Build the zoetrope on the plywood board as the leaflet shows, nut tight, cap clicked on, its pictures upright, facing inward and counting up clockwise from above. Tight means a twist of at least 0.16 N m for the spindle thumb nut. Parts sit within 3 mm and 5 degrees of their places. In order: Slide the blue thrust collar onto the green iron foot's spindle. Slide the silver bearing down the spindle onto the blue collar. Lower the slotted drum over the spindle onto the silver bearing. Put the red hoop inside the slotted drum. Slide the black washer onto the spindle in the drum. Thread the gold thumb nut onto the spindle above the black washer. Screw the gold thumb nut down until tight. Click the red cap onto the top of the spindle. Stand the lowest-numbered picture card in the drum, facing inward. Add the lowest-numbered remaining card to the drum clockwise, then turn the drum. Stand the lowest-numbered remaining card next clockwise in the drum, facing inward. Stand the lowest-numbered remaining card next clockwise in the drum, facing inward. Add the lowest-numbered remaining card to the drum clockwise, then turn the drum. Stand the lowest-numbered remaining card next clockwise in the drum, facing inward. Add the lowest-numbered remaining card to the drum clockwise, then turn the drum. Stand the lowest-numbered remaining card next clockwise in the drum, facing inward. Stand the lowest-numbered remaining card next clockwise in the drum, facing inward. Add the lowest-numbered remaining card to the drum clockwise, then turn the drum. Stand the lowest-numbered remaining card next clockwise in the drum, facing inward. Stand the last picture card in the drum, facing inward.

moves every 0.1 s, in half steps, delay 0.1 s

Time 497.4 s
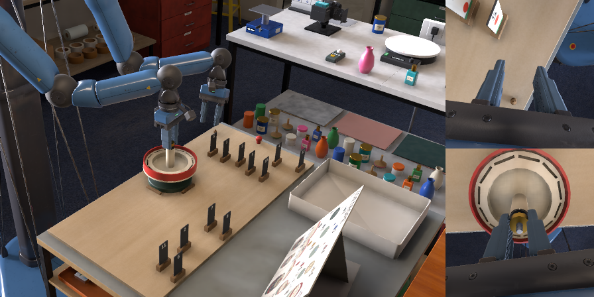C533 R473731611501600500442500418023e394686609 L504744671487594468407500538041e432700692

R498500500502602500500
R498500500500602498500
R498500500502602498500
R498500500502602498500
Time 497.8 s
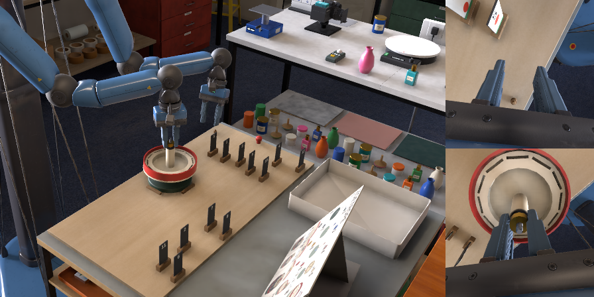C533 R473731611501600499402501483023e394686609 L504744671487594468407500538041e432700692

R498500498502602500500
R496500499502602500500
R496500499500602500500
R496500499502602500500
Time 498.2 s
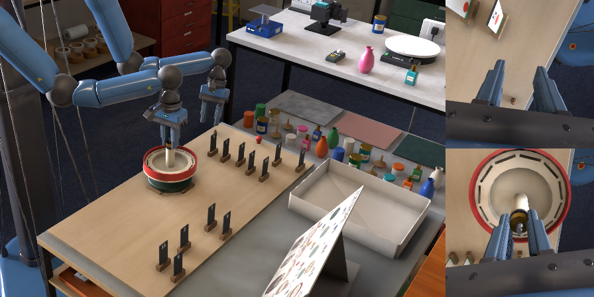C533 R473731611501600500418501558023e394686609 L504744671487594468407500538041e432700692

R496500499502602498500
R496500499502602500500
R496500499502602500500
R496500499502602500500
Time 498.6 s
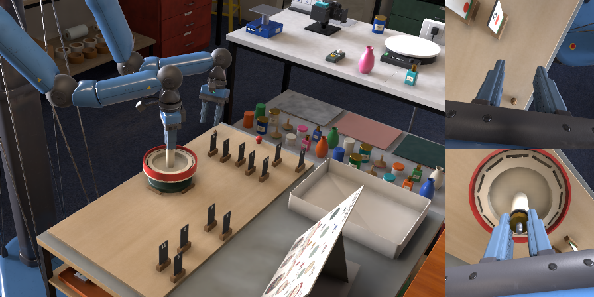C533 R474731610501600500483500599023e394686609 L504744671487594468407500538041e432700692

R496500501502602500500
R496500501502602500500
R496500501502604500500
R496500501502602498500
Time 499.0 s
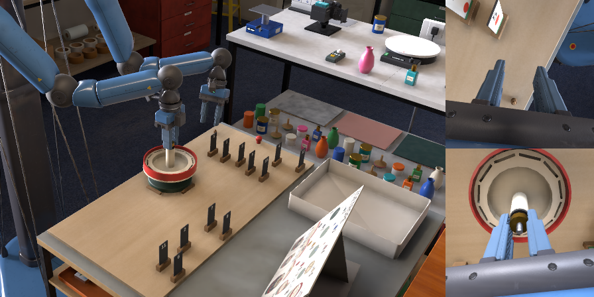C533 R473731610501600499558500582023e394686609 L504744671487594468407500538041e432700692

R496500501502602498500
R496500501504602499500
R497500504502602498500
R497500504502602498500
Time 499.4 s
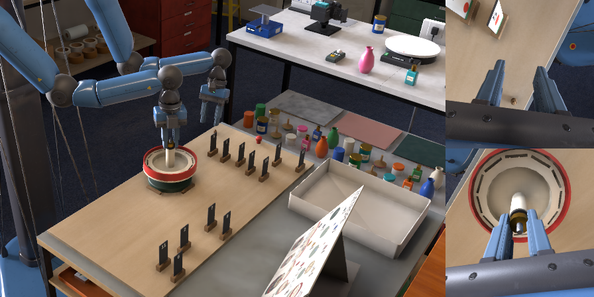C533 R473731610501600499599499516023e394686609 L504744671487594468407500538041e432700692

R497500504502602498500
R498500502502602498500
R498500502502602498500
R498500502502602498500
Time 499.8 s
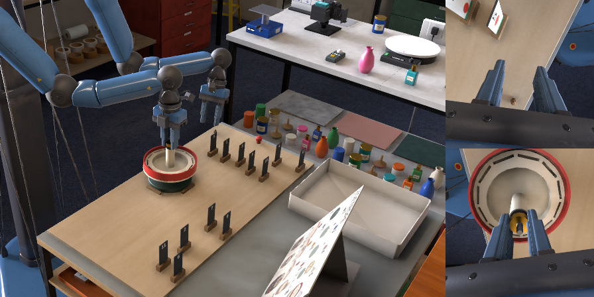C533 R473731610501600500581499442023e394686609 L504744671487594468407500538041e432700692

R500500502502596498500
R500500502502558500500
R500500502500520500500
hold
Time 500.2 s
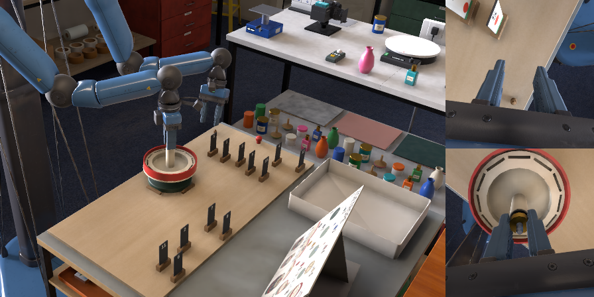C533 R473731610501600500530499405023e394686609 L504744671487594468407500538041e432700692

hold
R500500502500496500510
R500500502500490500500
R500500502500478500500
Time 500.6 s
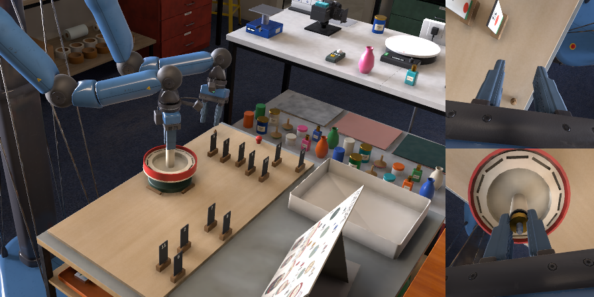C533 R473731610501600499529499404023e394686609 L504744671487594468407500538041e432700692

R500500500500462500500
R500500500500434500500
R500498500500410500500
R498498500500402500500
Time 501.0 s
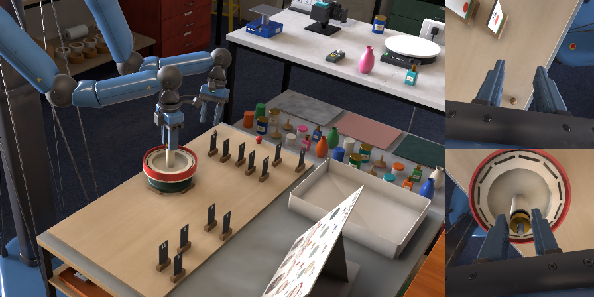C533 R473731611501600500558499418033e394686609 L504744671487594468407500538041e432700692

R498498498498400500500
R500500500498400500500
R500500502500400500500
R500500500500400500500
